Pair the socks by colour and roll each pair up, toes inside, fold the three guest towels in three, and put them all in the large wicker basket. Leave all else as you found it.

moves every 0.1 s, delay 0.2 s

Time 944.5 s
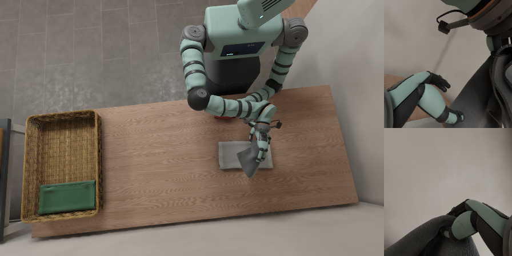C578 R569721267485567427486425435005t512532603i517549605m504550604e506693324 L580751286493517402404526512056t512495604i518427605m503427605e615779374

hold
hold
hold
hold
hold
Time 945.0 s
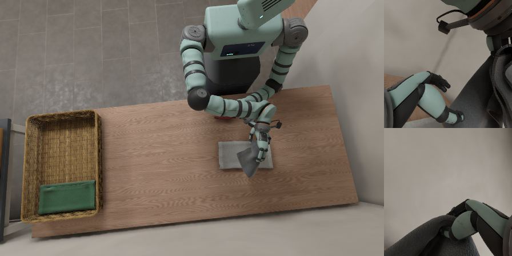C578 R569721267485567427486425435005t512532603i517549605m504550604e506693324 L580751286493517402404526512056t512495604i518427605m503427605e615779374

hold
L500497501
R500492502e495519498 L500492501e501492499
R500482503499499500500e493535498 L500483502499500500500e501482500
R499475503e496538504 L499475502e500475501
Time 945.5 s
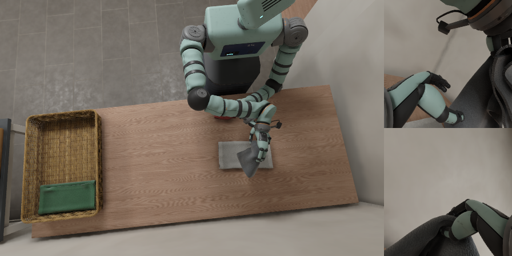C578 R570720267485567427487426435005t512532603i517549605m504550604e505696323 L581750286493517402404526512056t512495604i518427605m503427605e615777374

R499473503e503538509 L499473502e499473501
R499474502e509534514 L500474502e499474501
R499479500e512526516 L501478501e500475502
R500483499e516523520 L501482500e500476503
R500488499e519523524 L500487500e501476504
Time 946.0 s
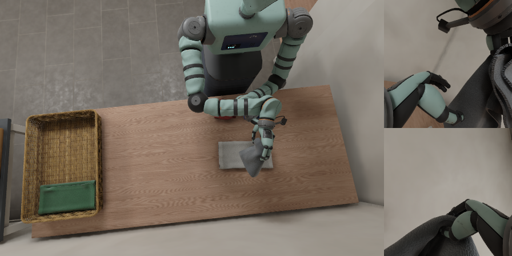C578 R569706268486567427487426435005t512532603i517549605m504550604e508714328 L580736287492516402404527512056t512495604i518427605m503427605e615764375

R499496500500501500500e520526523 L500495500501500500500e501485503
R499501501e514519514
Re505509504
hold
hold
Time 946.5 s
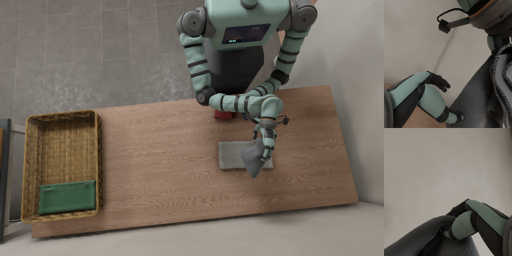C578 R569704267485567427486426434005t512532603i517549605m504550604e515724337 L581734286493517402404526512056t512495604i518427605m503427605e615757376

L499497502
hold
hold
R500498501 L501500499500501500500
L502502495500502499500
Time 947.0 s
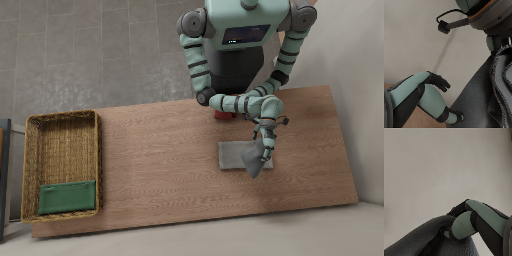C578 R569703267485567427486426435005t512532603i517549605m504550604e515724337 L580734286493517402404526512056t512495604i518427605m503427605e615757376

L502503492500503498500
L502504491501504497500
L503504491501504497500
L502503491501504498500t500499500i500501500m500501500
L501501491
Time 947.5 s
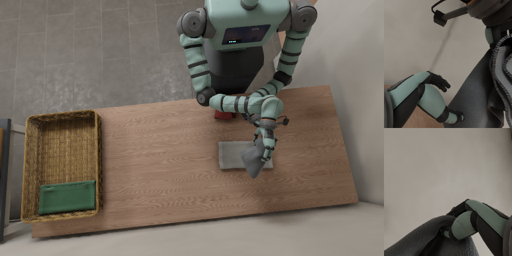C578 R569704267485567427486426435005t512532603i517549605m504550604e515724337 L582736281488518403406530518056t512495604i518427605m503427605e619756374

L500501492t500498500i500502500m500502500
L499501492i500501500
L499500492t500497500i500502500m500503500e500493491
L498500492t500495500i500503500m500501499e500493491
L498500492t500497500m500502500e498495493
